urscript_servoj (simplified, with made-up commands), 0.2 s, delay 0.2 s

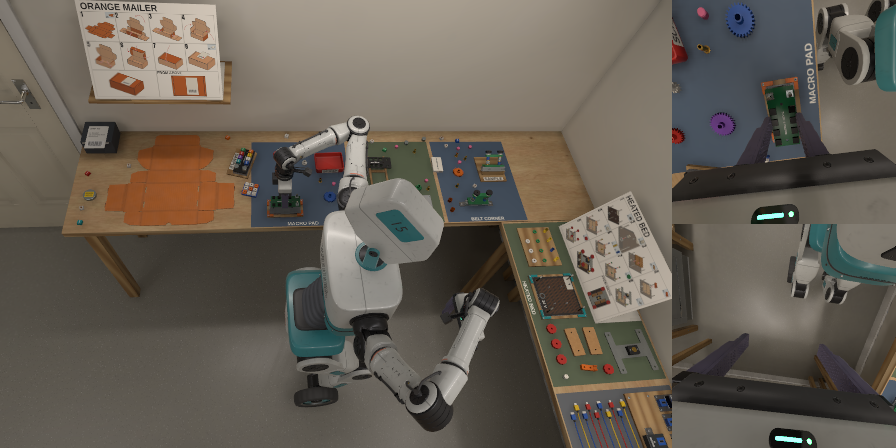R joints -11 136 45 120 -38 86 -128, 303 -217 1064, 0 0 -100, 0 100 0, 128. L joints 101 76 73 134 -96 -93 -31, -163 416 871, 1 0 -100, -3 -100 0, 45. Torso joints 275. Base. Camera -224 -586 2394, 14 50 -86, 99 -11 10
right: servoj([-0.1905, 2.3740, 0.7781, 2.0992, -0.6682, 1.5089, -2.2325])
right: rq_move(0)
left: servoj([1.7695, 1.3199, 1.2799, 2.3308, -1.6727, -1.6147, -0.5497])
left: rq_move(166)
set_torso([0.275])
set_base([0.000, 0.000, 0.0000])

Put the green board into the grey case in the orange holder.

left: servoj([1.7851, 1.3170, 1.3063, 2.3360, -1.6481, -1.5776, -0.5506])
left: rq_move(186)
